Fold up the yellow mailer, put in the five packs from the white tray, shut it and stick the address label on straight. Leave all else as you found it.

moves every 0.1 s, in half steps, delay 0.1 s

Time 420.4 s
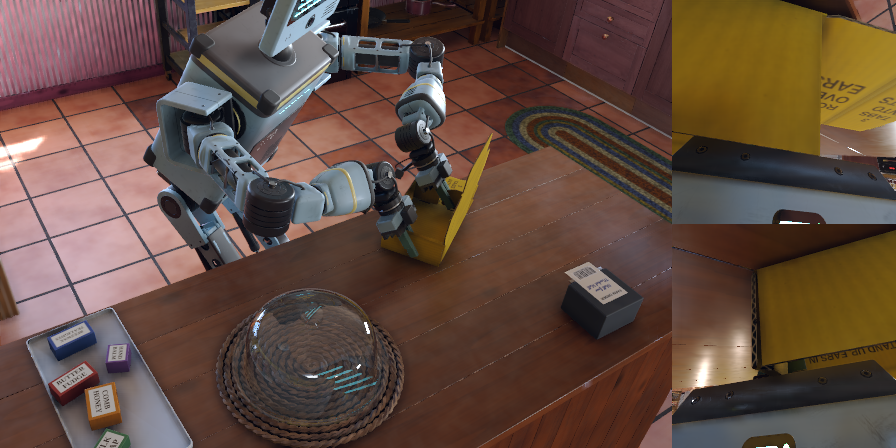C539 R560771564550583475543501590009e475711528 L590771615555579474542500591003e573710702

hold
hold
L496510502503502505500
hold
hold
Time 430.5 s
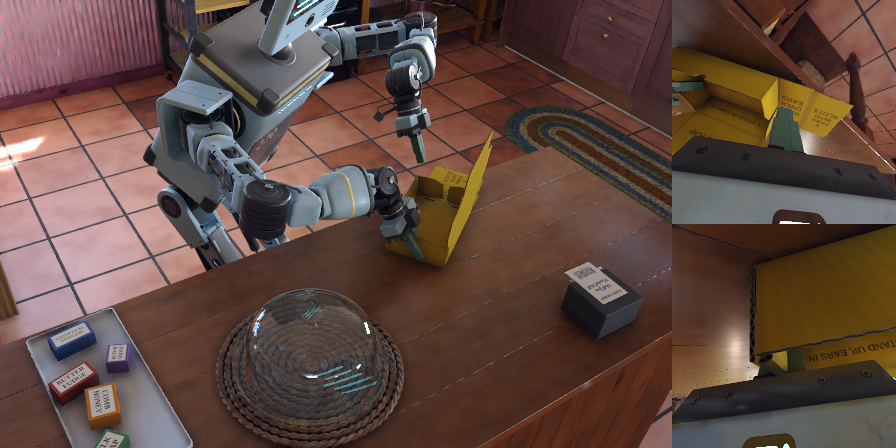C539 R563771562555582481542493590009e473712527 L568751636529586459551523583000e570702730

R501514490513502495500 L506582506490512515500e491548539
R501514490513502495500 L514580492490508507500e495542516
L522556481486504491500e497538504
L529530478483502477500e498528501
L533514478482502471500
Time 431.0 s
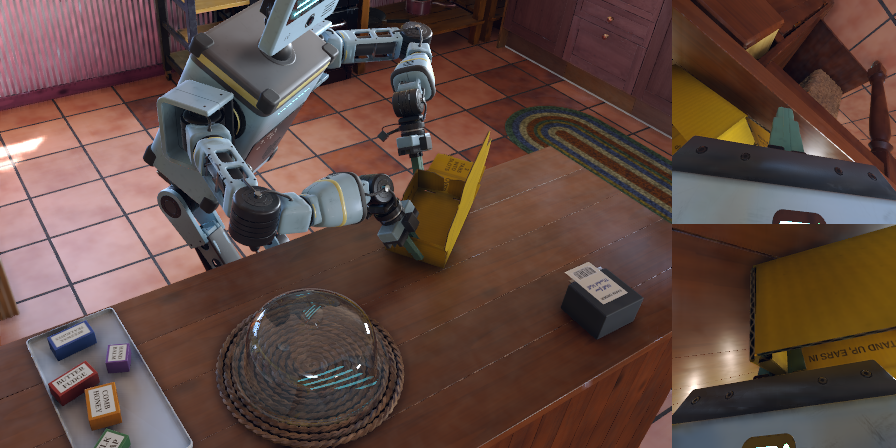C539 R563771562558581489541482589009e468715525 L572770635525579445558534574000e568716740

L534502479480504472500
R503516494493502504500 L522486486477510483500
R503518496486500508500 L509470491473518496500
R504520498481498510500 L501464488474522507500
R502520499479498511500 L499466482478522514510
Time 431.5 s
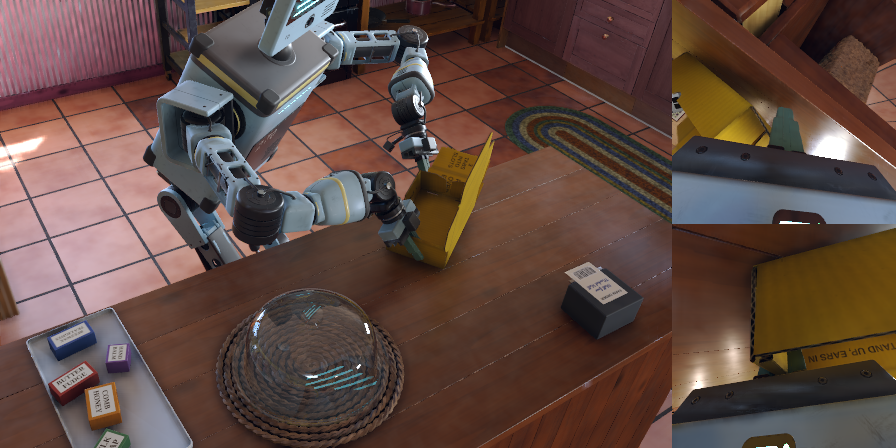C539 R563771561557581484544487589009e470714525 L576766632528564428569539561000e566720745

R502522499479498511500 L503474476481522519506
R502524499481498510500 L508484473483520523520e508458489
R502524499482498509500 L518486479485514519500e508462482
R501524497490498507500 L526488489490510515500
R501524497 L526494493493508513500
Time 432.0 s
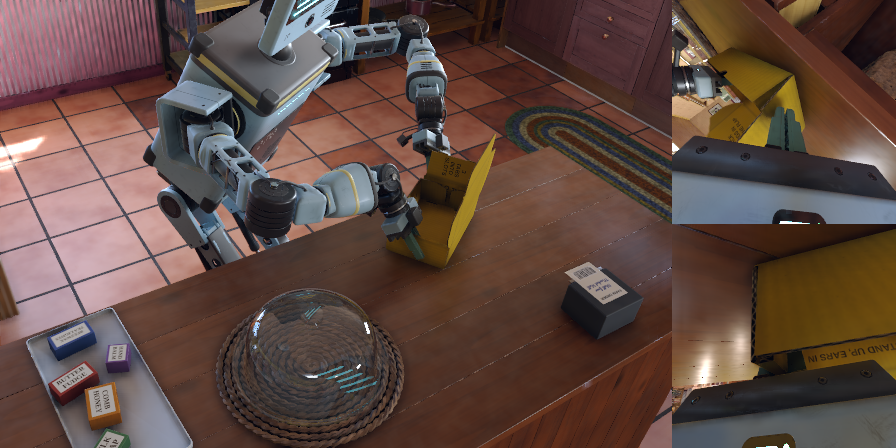C539 R563771562551582473544502590009e476712529 L578761626504554416569559541002e566712746

L524494494492506511540
L532490492493506513540
L544482490495508512536e503532489
L541482480499504507500e511506474
L532486467506496499500
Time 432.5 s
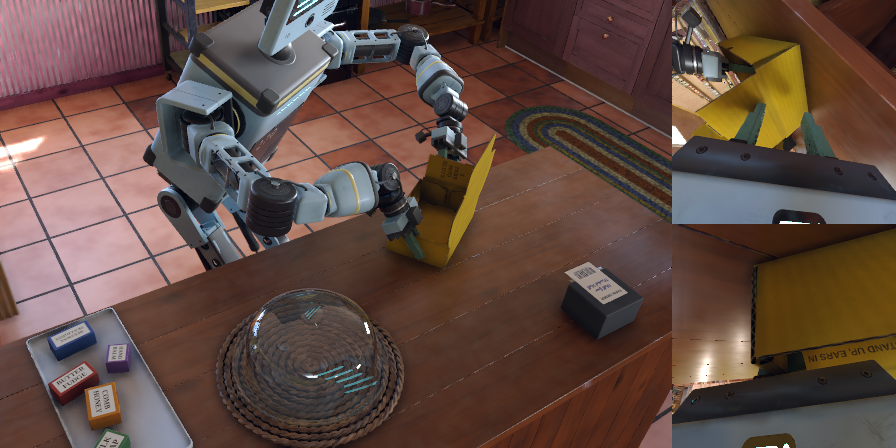C539 R564771562551581473544502590009e476712529 L587757625492548413565569533057e566718744

L517490459516488491500
L502494462521482484500
L497502470523482483500
L493508474523482483500
L495512478524482485500e500436445
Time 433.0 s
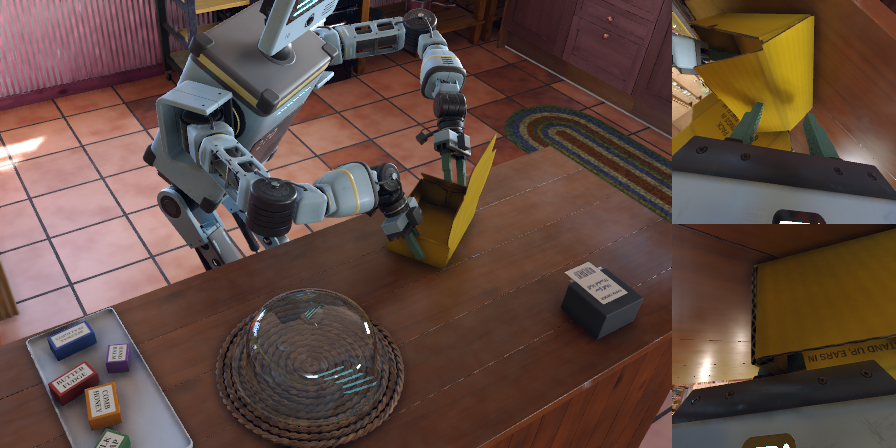C539 R564771562552581472544502590009e476713529 L589755617508562422566555551057e570702732

Re504500503 L495512478525480487500e502464444
L496514480526478486497e502474440
L499514480526478486500e499472435
L501518486527478488496e497476436
L504516491527480488500
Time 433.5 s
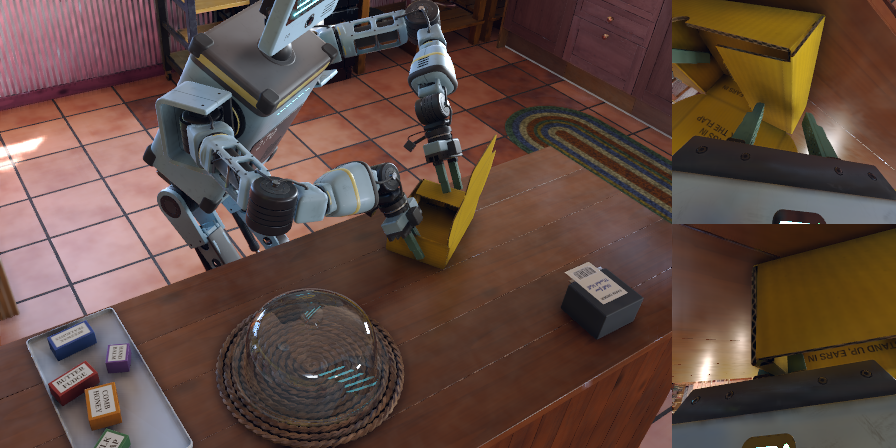C539 R564771562552581472544503590009e477712529 L587757612531575442560532573053e570690717

L504518495526480489500
L505522497526478489500
L506526499526480486497
L506534499525482487500
L506542503519486492496e492508447
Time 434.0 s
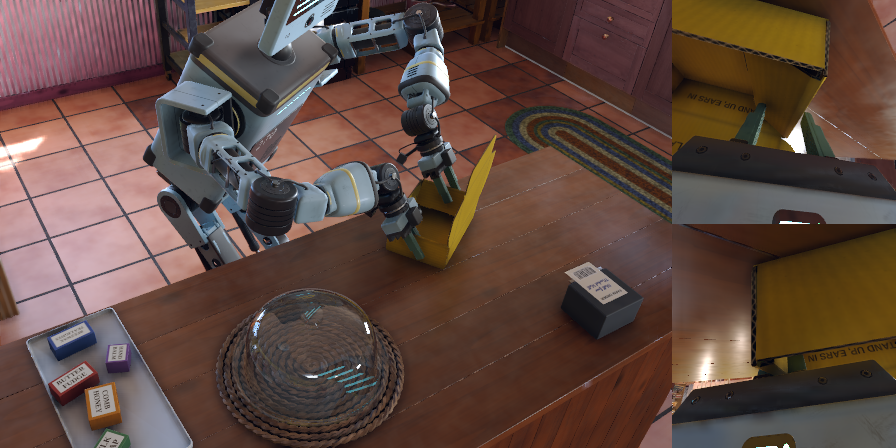C539 R564771562552581472544503590009e477712529 L588761611549581468548507588050e568685700

L506548506e498514471
L508542511504498500486
L510524519
R498524496 L514510526500500500492
R494524489 L517508532
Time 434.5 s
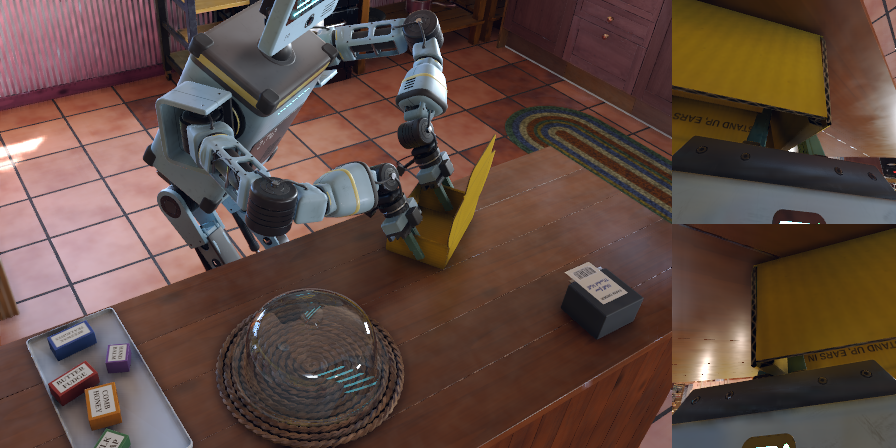C539 R564771562553580472544502590009e476712529 L589768613551582474544501590027e567688693

R489524479 L523508538504496500500
R486524469 L528508544
R483524464 L532508546
hold
hold
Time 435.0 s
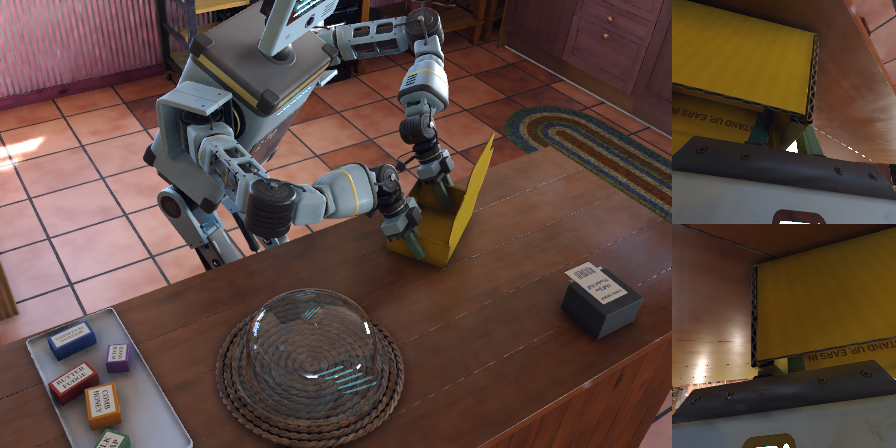C539 R564771562554580475542500591009e476712529 L588768614548582468547506588031e568688699

hold
hold
L532514542514490492504
hold
hold
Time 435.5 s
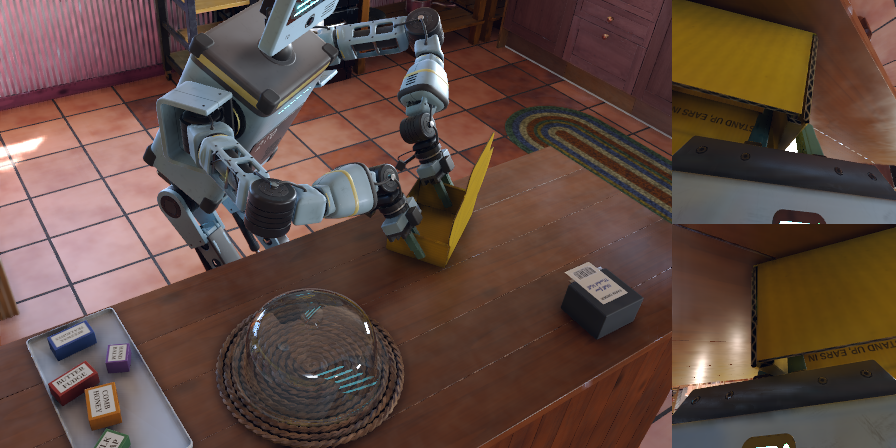C539 R564771563554581475542500591009e476712529 L588768614548581467547507588030e569688700

L533512541
hold
hold
hold
hold
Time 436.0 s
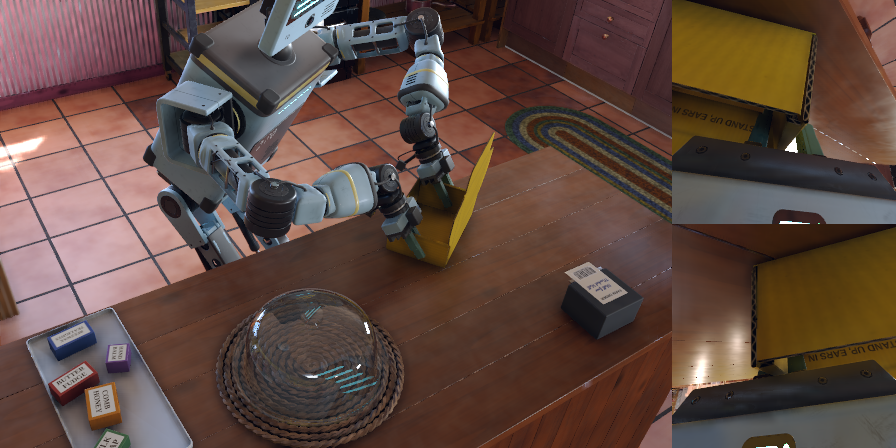C539 R564771563554580475542500591009e476712529 L589768614548581468547507588030e569688700

hold
hold
hold
hold
hold
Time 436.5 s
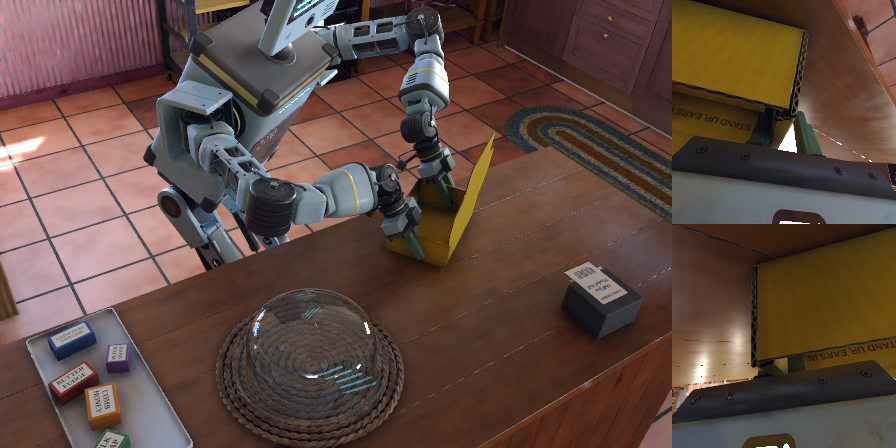C539 R564771562553581474542501591009e476712529 L589768616549582469547506588029e569688700

hold
R488522473499500507500 L516512517515492494500
R492520481501500506500 L509512504516490491500
R499518489505500504500 L501512493516492491500e490496456
R502518495506498503500 L496510484511496494490e488494457
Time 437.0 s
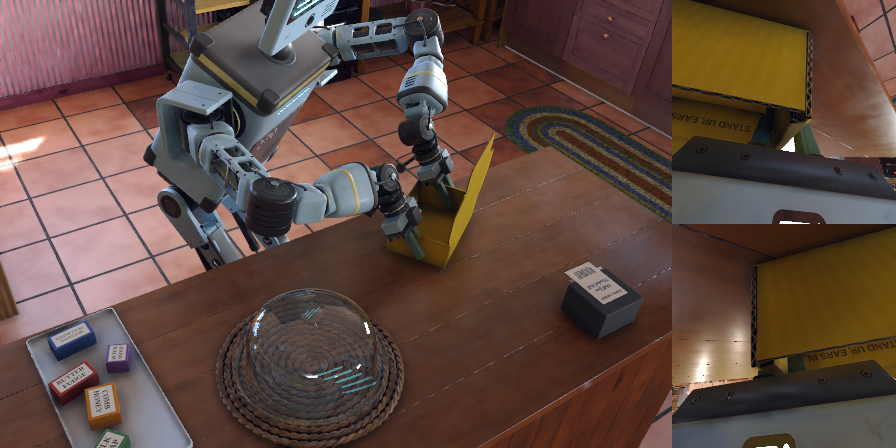C539 R564771562553580473543502590009e476712529 L589768615552582476543499590025e568688696

R501516497 L495510487505498497475e492498472
Le497500490
R503516501
L496506493502502499500
L496504493493502504500
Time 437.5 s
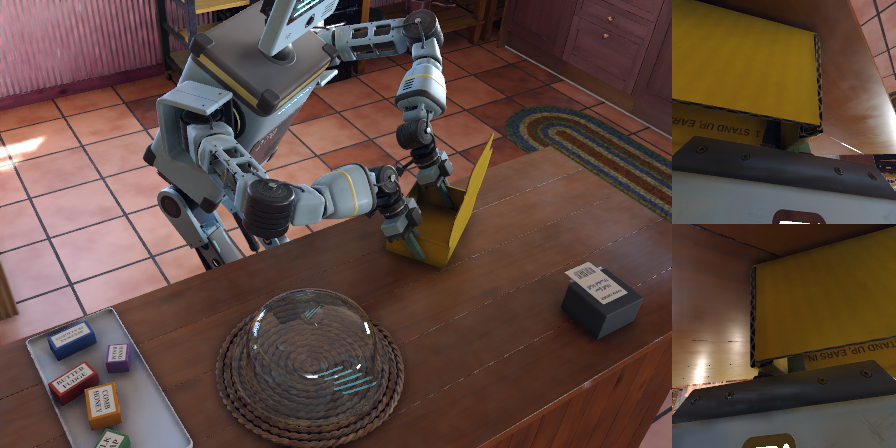C539 R564771562554581475542500591009e475713528 L589769614553582478541497591009e567687692

L496504493482502509500
L497500495473502512500
L497496495467504515500
L497496495469506514500
L498496496479506511507
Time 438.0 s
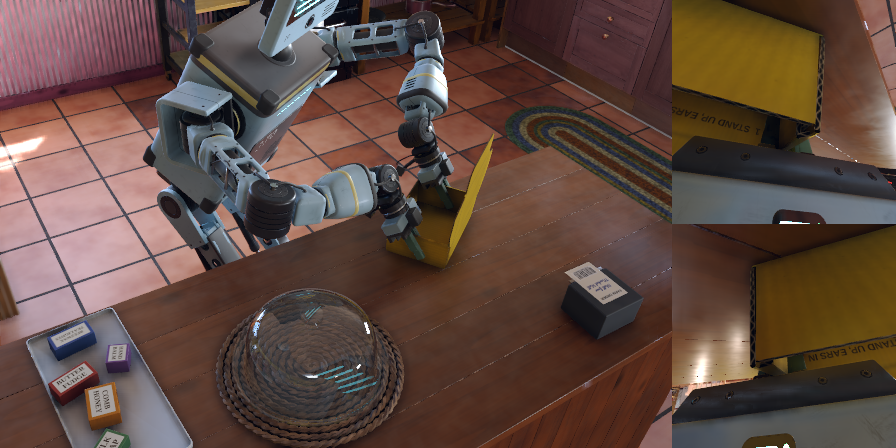C539 R564771562553581474542501591009e476712529 L589770614550581470540509591012e569690697

R498518496 L500496500493506504500
R498518492 L505500509510506497500e496488497
R497518490 L507504512520504491500e490484473
R496518488 L510504515524500489500e489484472
L508504511515500494500
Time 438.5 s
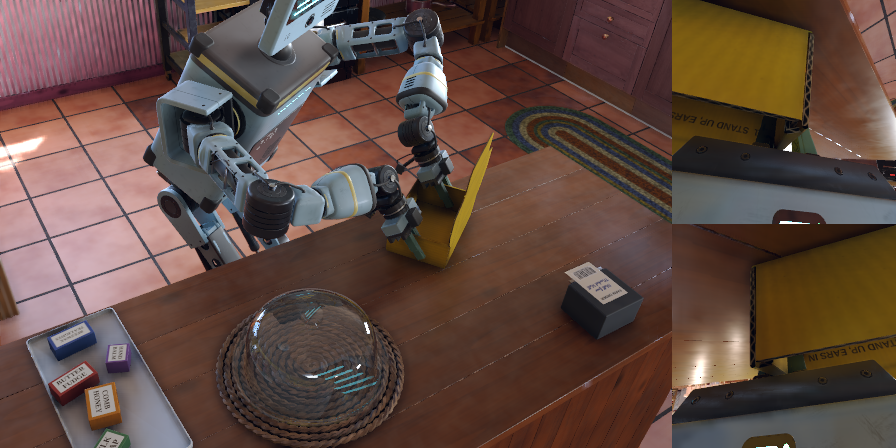C539 R564771562554581476541500591009e475713528 L589769615552582476542500591020e568688696

L508504511507500496497
L508506511504498498500
hold
hold
hold
R495518487 L509506513
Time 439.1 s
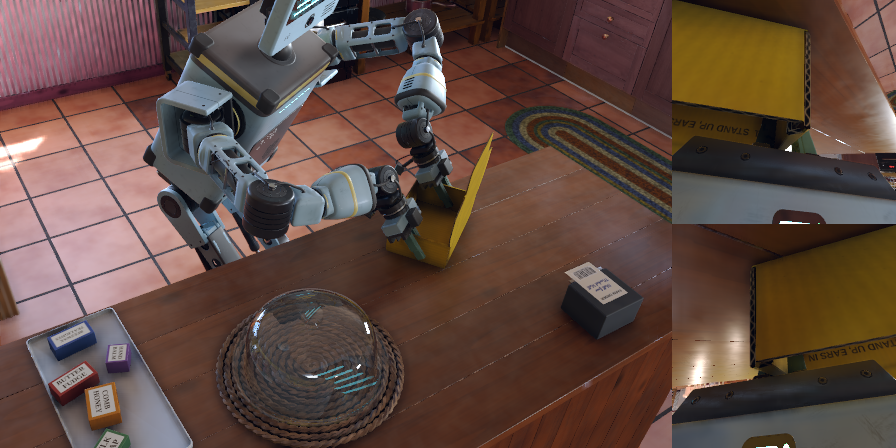C539 R564771562554581476541500591009e475713528 L589769615553582478543497590019e567687694

R493518483503500505500 L510506515504496500500
L511506517504494500500
R492518481503498505500 L512508518
L512516518
L514524517505496497500
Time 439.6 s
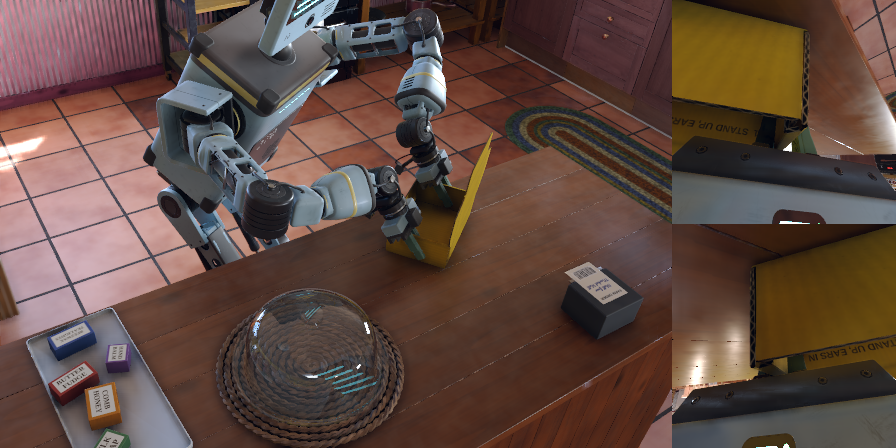C539 R564771562554581476540500591009e474713528 L588769616553582478542498591020e567687694

L514530517
L513536516
L512544514
L512552514
R492518481 L512552514
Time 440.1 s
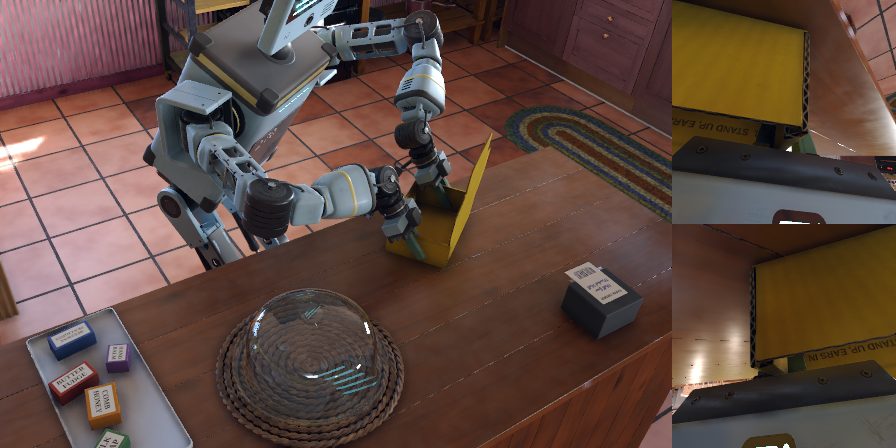C539 R564771562554581476540501592009e475713528 L588770616554581476542499591019e568689694

hold
hold
hold
R494518485 L512532509
R497516490 L508516502510494497500
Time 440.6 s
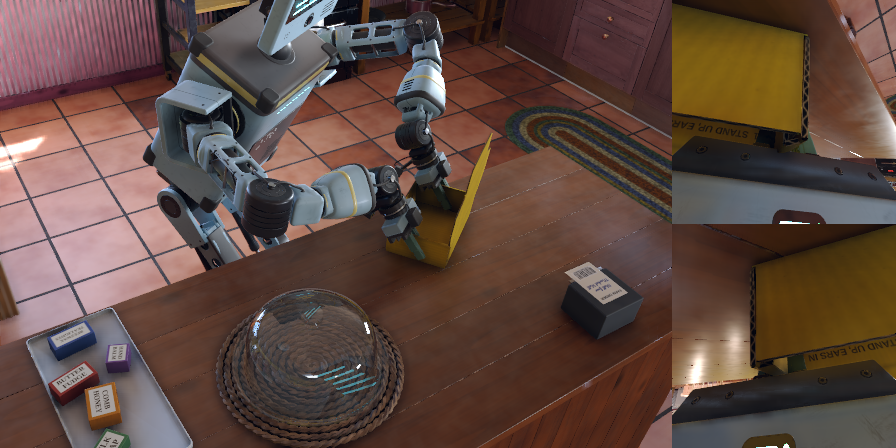C539 R564771562554581476540501592009e475713528 L588771616552582477542499591019e568689694

R499516494505498504500 L505502497
R501516497 L503490494506496494481
R502516499 L503490494
hold
hold
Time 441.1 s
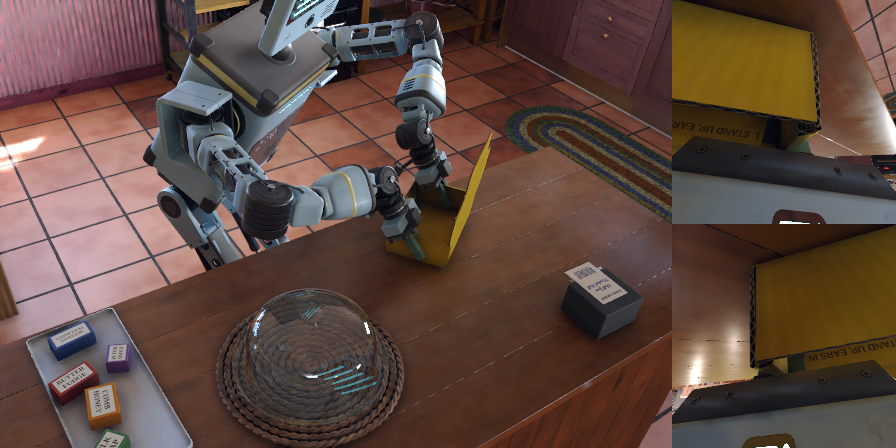C539 R564771562555581477540499592009e474713528 L588769615552583481540496591009e567688693

L504502498500500496500
L504502498495500498500
L504500498488500499500
L504500498483500502500
L503498496480500504500
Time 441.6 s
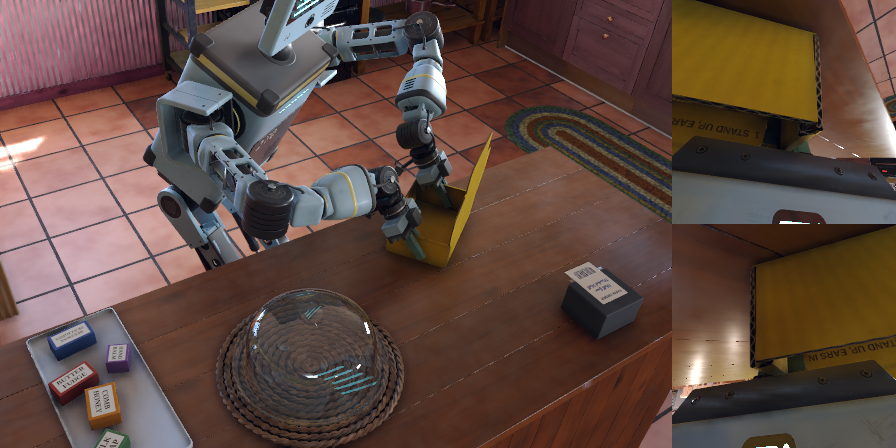C539 R564771562554581476540500592009e475713528 L588770615552583478539500592009e568689694

L501494497481502503500
hold
hold
hold
R497516495 L504496500495504498500
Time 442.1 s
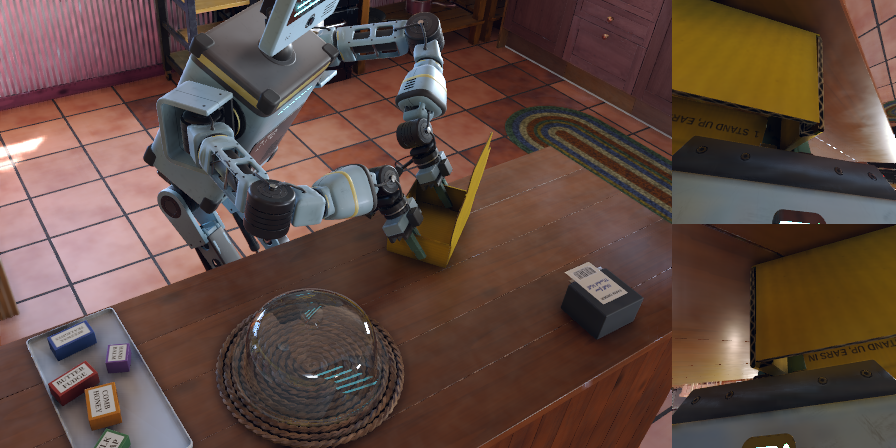C539 R564771562554581476539501592009e475713528 L588770615551583477537502593009e568690695

R498516492 L507498505502504495510
R496516488 L508500511506504494507
R495516487503498505500 L510502515508504494500
hold
L511506512
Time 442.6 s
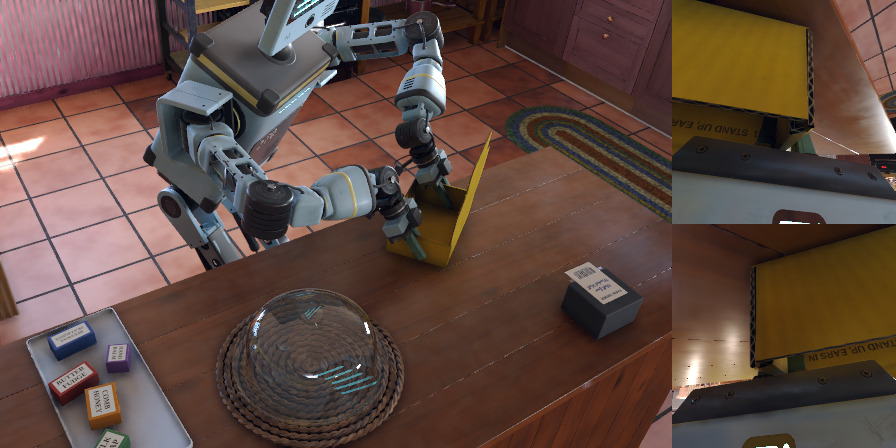C539 R564771562555581478538500592009e474713528 L588769616553582480540496592018e568689694

L511514512
L511522512
L510528510
L508532511e501508493
L508540511
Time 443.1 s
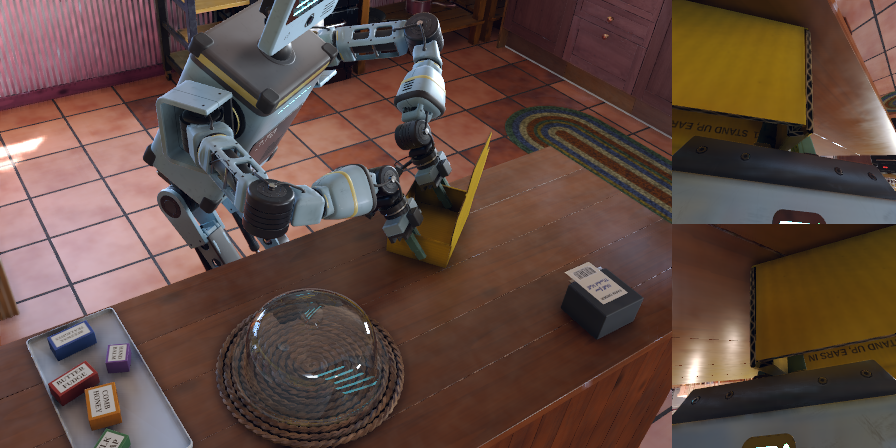C539 R564771562554581477539501592009e475713528 L588770616554582479540497592017e568690694

L508544511
L509544513
hold
hold
hold
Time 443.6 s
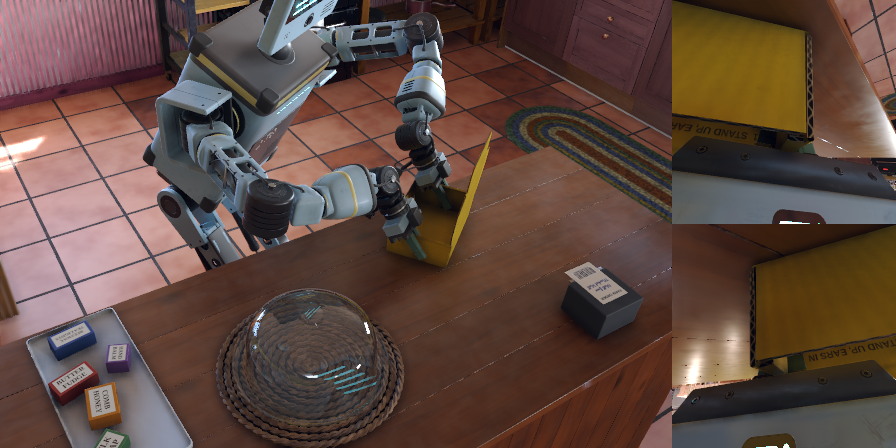C539 R564771562554581477539501592009e475713528 L588771616553582479540498592017e568690694

R495514487498500505510 L506534508503496496483
R494514485495498507507e500492500 L504526503499496498500
R497522490497498506500 L500516500496496497500
R497530490497500504500 L499510498495496496500
R497538490 L496508497
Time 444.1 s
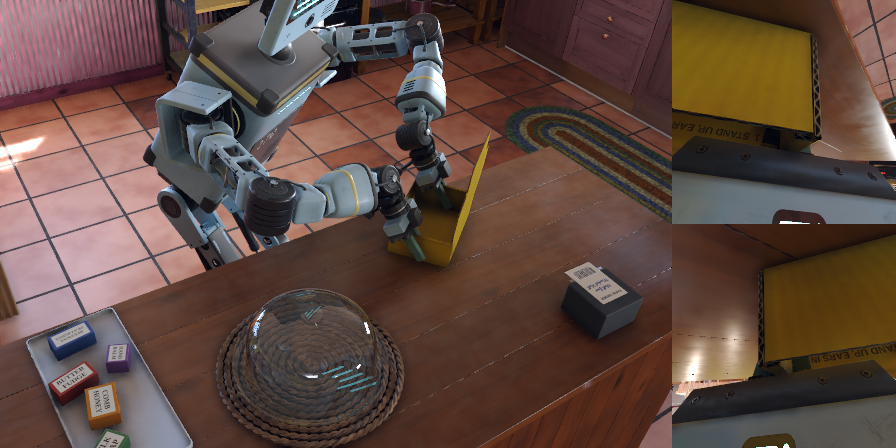C539 R564771562552581475537504593017e476711529 L588771616552583479538500592009e568690694

R496544488
R496546488 L498508496498502496500
R497542490498502501484
R499534494500502500500
R501524493501502497500
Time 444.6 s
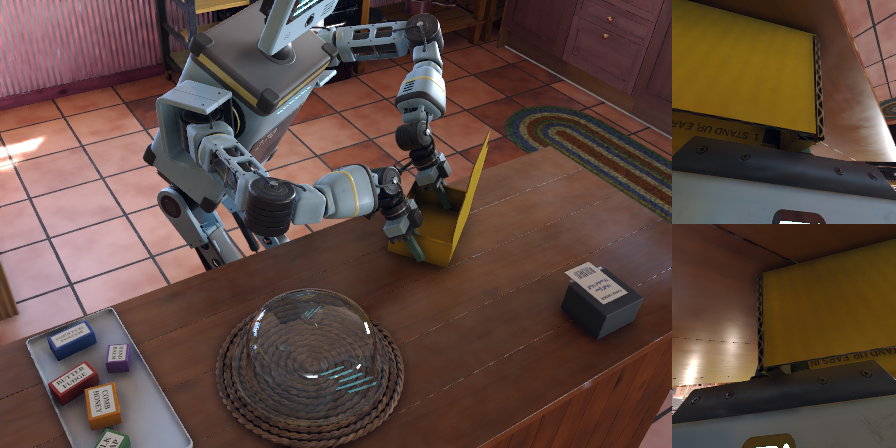C539 R564772563551583478536502593010e475712529 L588771616552583479537500593009e568690694

R501514493500504496500
R503506496502504495500
R504504498
hold
R503504496
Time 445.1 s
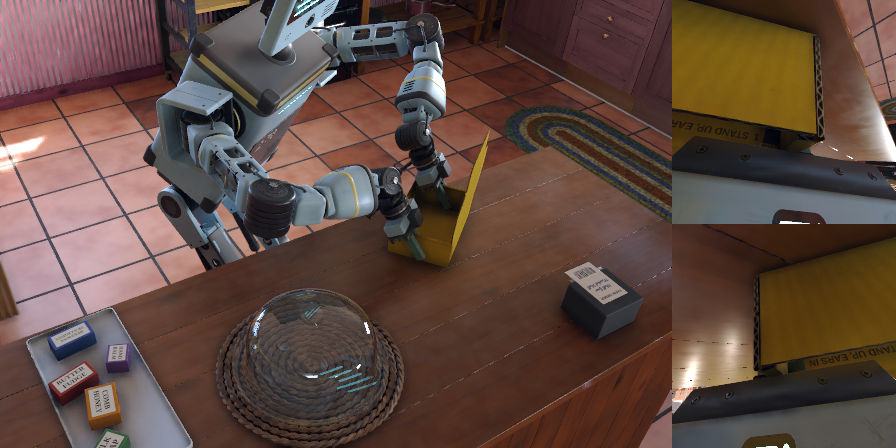C539 R564772563552583479537501593009e475712528 L588771616552583479537500593009e568690694

hold
R503502496 L498506496
R504490498503506496500 L502492499499506498500
R507476501503510496500e506486503 L507474501499510498500
R513474511501512497500e521482514 L519472506499512498500
R518482517502514499500 L531484511498514501500
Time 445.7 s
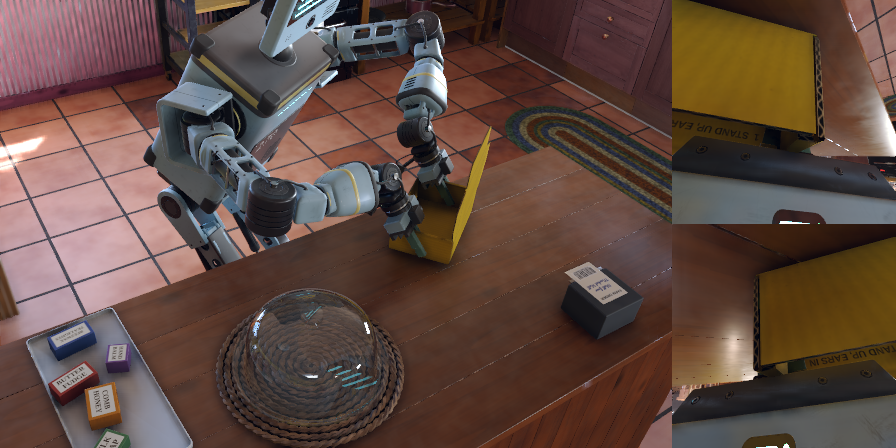C539 R565769563552582477539500592009e476711529 L590768616553582478539499592009e568689695

R523488522502514499500 L539490513498514501500
R523492522502512499500 L537494514500512500500
R514496513 L523496508500508500500e501494518
R505498504
hold
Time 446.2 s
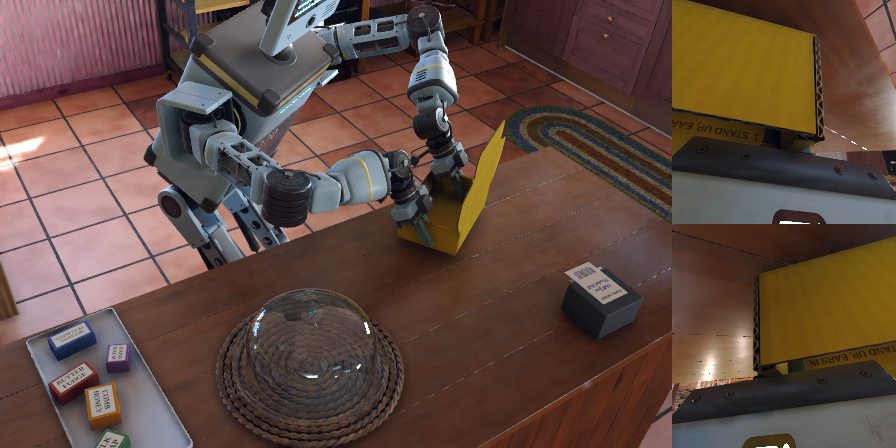C539 R569766568550582473547500588009e483709534 L598765619551582474546500589009e569688702

hold
hold
hold
B502499495
B508493482
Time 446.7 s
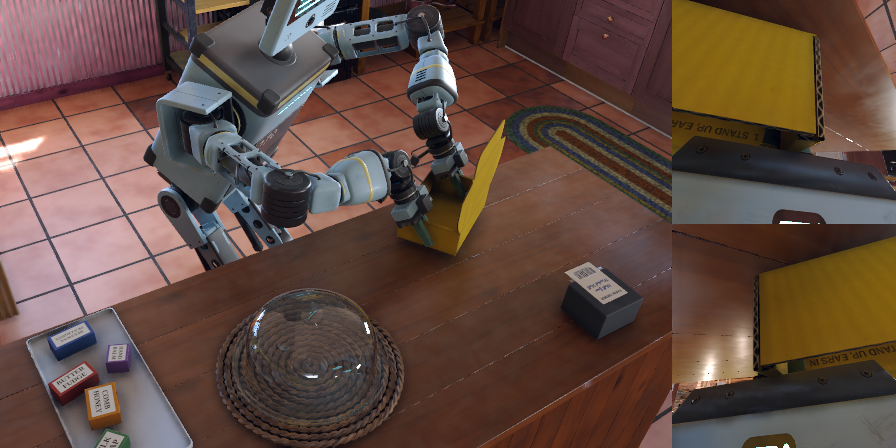C539 R569766568550582473547501588009e483709534 L598765619551582474546500589009e569687702

B516486465
B523479450
B527476442
B526476442
B523479448
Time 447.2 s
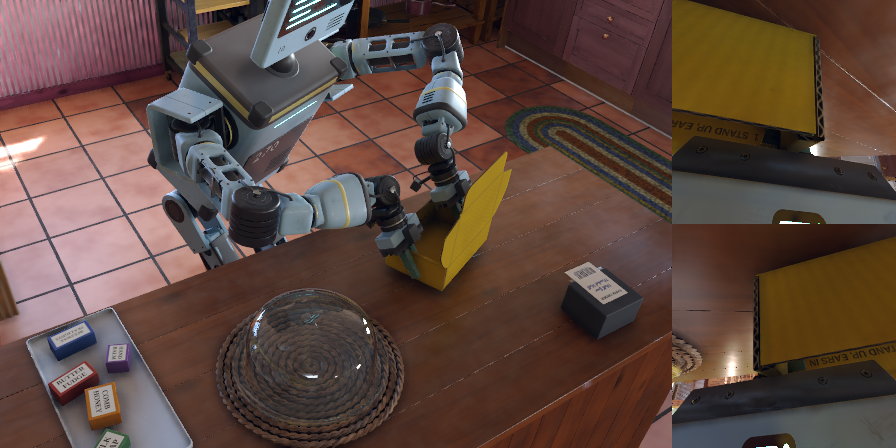C539 R554766531544582464562500578009e463709514 L592765575545582465562500578009e579687663

B517485462
B508492480
hold
hold
hold
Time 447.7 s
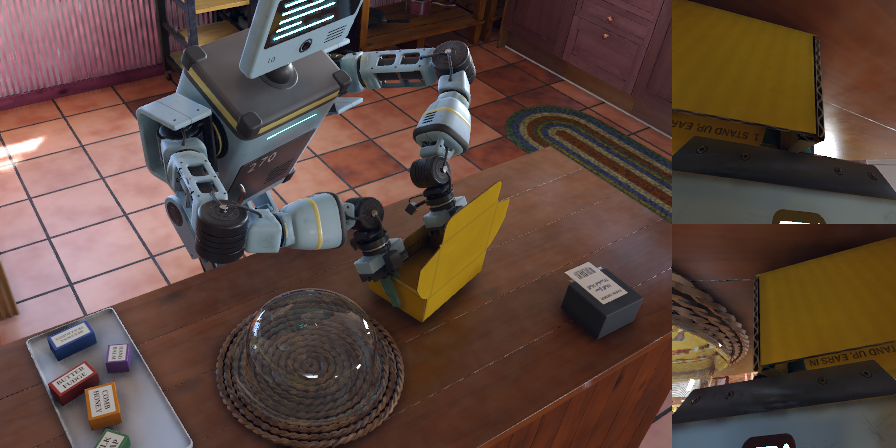C539 R546766518542582461568500573009e454710507 L587765559542582461568500574009e581687647

hold
hold
hold
hold
hold
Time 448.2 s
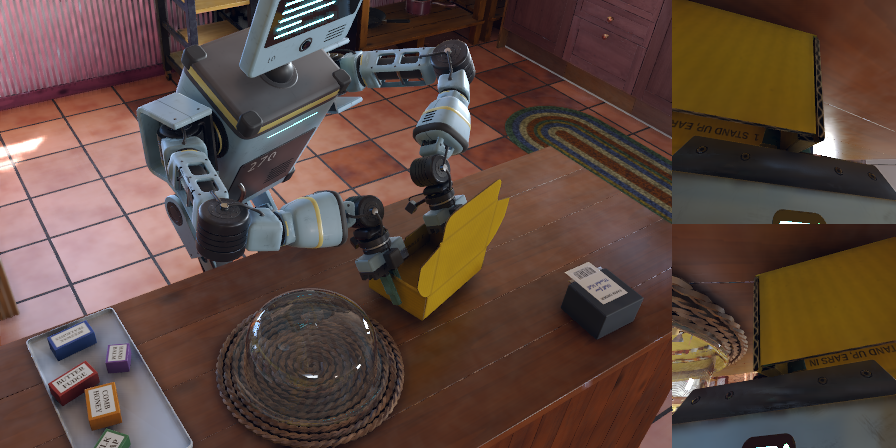C539 R546766518542582461568501573009e454709507 L587765560542582461568500574009e581687648

hold
R500512500500500500500 L500512500500500500500
R500524500 L500524500
R500530500 L500530500
R500524500500500500517 L500524500500500500517
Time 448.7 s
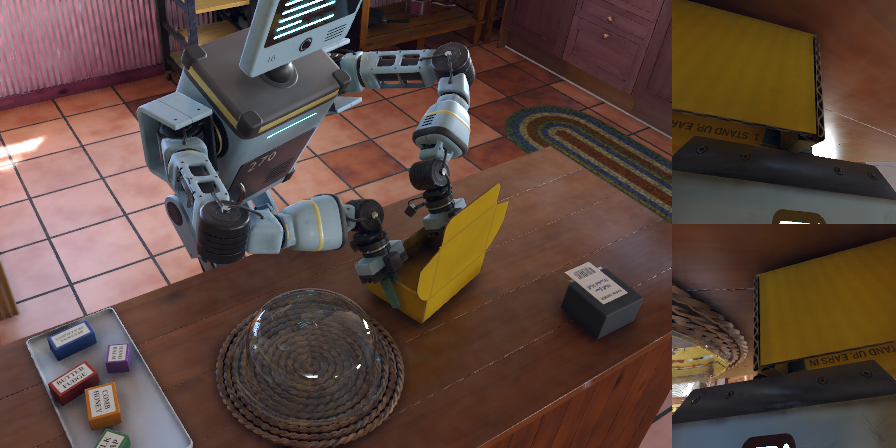C539 R546770518542582461568501573009e455711507 L587769560542582462567500574009e581689647

R498514501 L498516501
hold
R499508503
R497500504 L499500503
R486464512 L487470514e498476513
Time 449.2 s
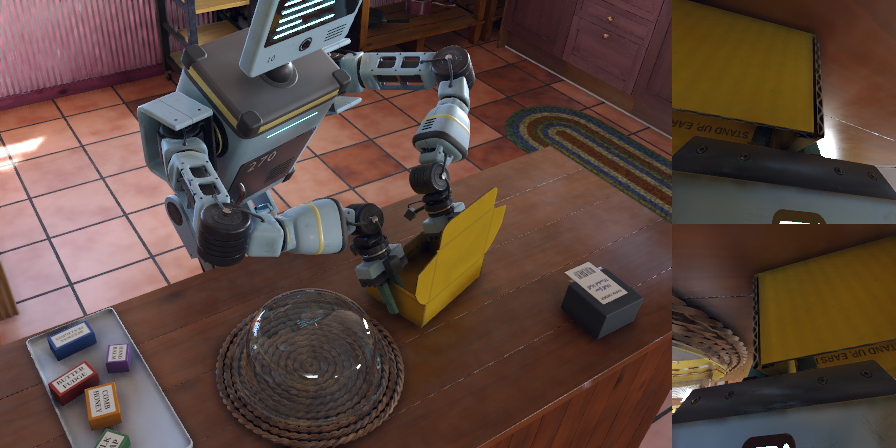C539 R546771518541582461568501573026e455713507 L587771559542582462567500574026e581691646

R475420520 L475434525e494450526
R468396524 L477410528499500498500
R460404526501502502500e475446495 L485410531501500502504
R440430528504506503500e465450494 L501414536506500506500
R420458532506508506500 L516424543510500510500e510486561
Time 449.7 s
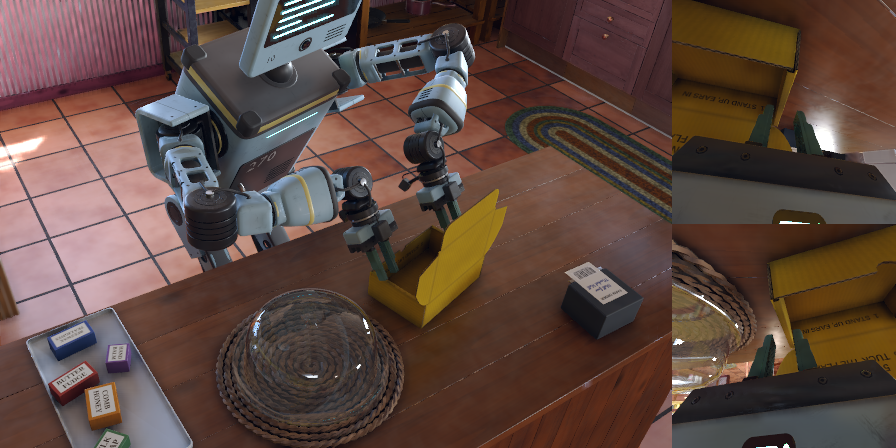C539 R538750524541582461569500573026e450702506 L582752567541583462568500574030e580680654

R405482531506508508500 L532436555511500512500e516506568
R402498528508508507500 L545452567511498512500e511502571
R399502515507510505500 L549456569511498512500e505496568
R396502501508510507500 L548456567511500512500e507510564
R395502486511508512500 L549458569511500512500e510522561
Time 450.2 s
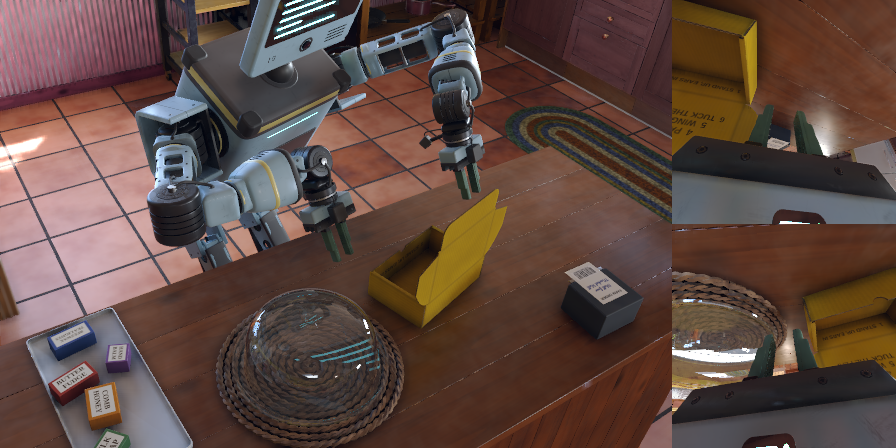C539 R511746531534587463574499567026e435698503 L592736584531590471568500574030e583678673

R399502477516508517500 L545462567513500511500
R401502472518510520500 L528476539
R401502467518510520500 L508492511
R399500464517510518500
R401498464514508517500
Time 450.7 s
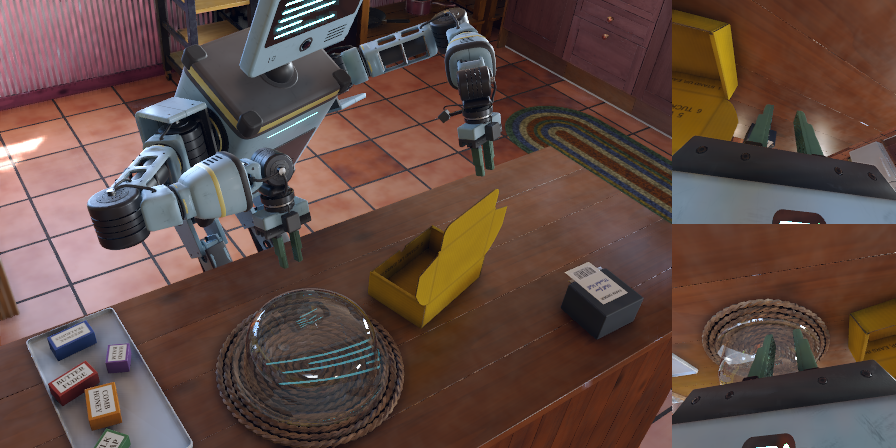C539 R483747524517595475580501560026e408700502 L600729595525594477568500573030e584681684

R404498465513508516500
R403498463512510514500
R404500461507508510500
R404500461504504507540
R402498462500502504540
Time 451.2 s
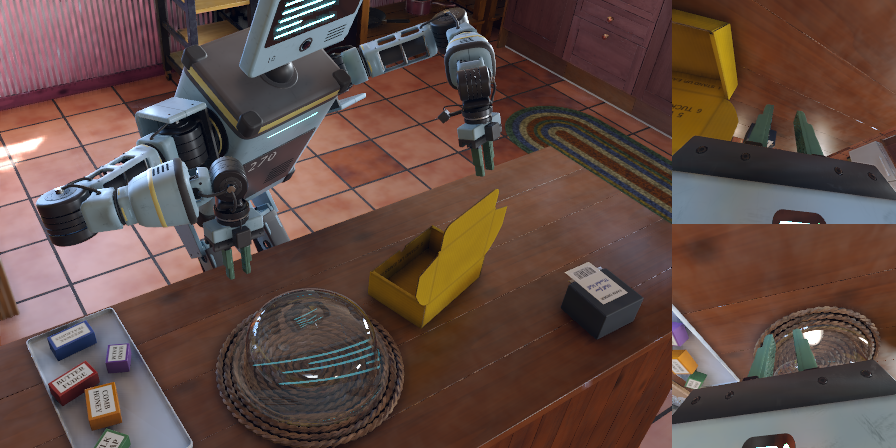C539 R457746514505599485584504555026e381707511 L600729595525594477568500573030e584681684

R403496463499502503540
R403498463496502497540e417538574 Le500500500
R404498461492500493539e421546586
R405498463487500489500e425548597 L500500500
R405496463486500487500e434548601
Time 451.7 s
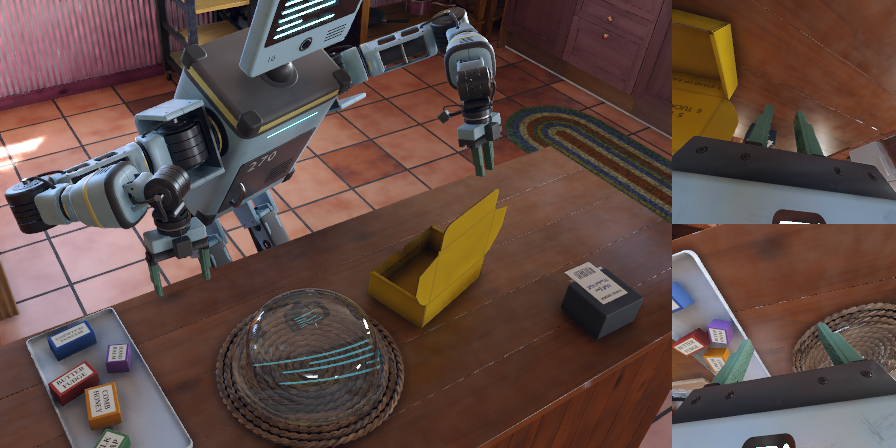C539 R430746504508598481584503554097e358717531 L600729595525594477568500573030e584680684

R406496464486500487500e450546597
R406496464488500491500e466544584
R405496463492500493500e478532569
R405498463495502496500
R405498463e483490545
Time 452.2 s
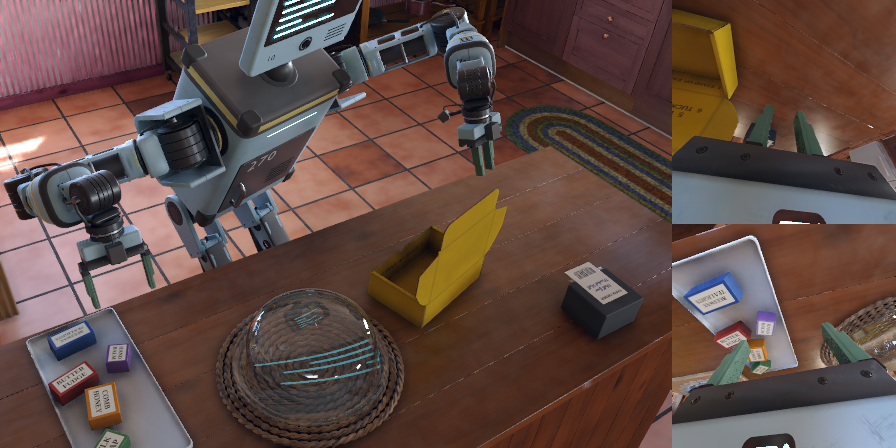C539 R404745494519594472584499554100e345729556 L600729595525594477568500574030e584680684

R410498464498500501500
R445498477
R480498493
hold
R503500501
